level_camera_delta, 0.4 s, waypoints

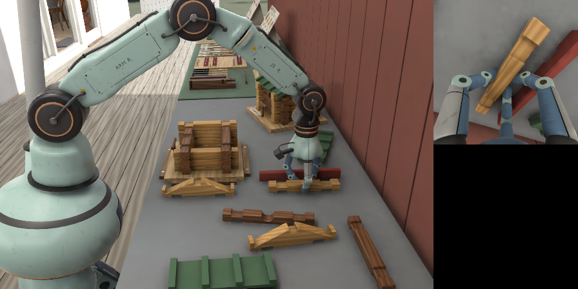R 214 584 947, 0 100 0, 1 0 100, 25, tips 0 -26 147, 14 11 144, -13 11 144. Base. Camera 604, -2 43 90, 100 5 0

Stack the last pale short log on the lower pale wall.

R496484502500500500485t500509497i501495500m501493499 B500501500
